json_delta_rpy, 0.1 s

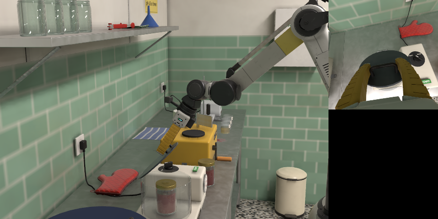R 593 353 297, 37 37 -85, 71 -71 0, 74. Camera -645 1104 760, 83 -51 -21, -53 -85 -2

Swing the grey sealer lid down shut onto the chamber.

{"arm": {"position": {"x": -8.1, "y": -8.0, "z": -13.5}, "rotation": {"roll": 1.8, "pitch": -1.9, "yaw": 0.0}, "grip": 0.51}}
